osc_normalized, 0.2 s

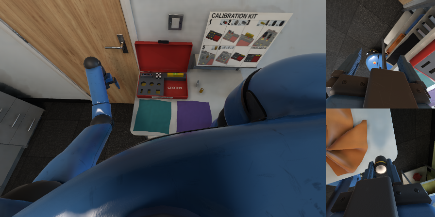R 16 -641 77, -2 -14 -99, -50 -86 13, 31. L 632 147 116, 0 0 -100, 0 -100 0, 94. Base. Head -22 66. Camera 85 -23 775, 38 -15 -91, -37 -93 0

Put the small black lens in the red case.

[0.027, 0.001, 0.123, -0.088, 0.008, 0.000, 0.56, 0.000, 0.000, 0.000, 0.000, 0.000, 0.000, -1.00, 0.000, 0.000, 0.000, 0.000, 0.000]
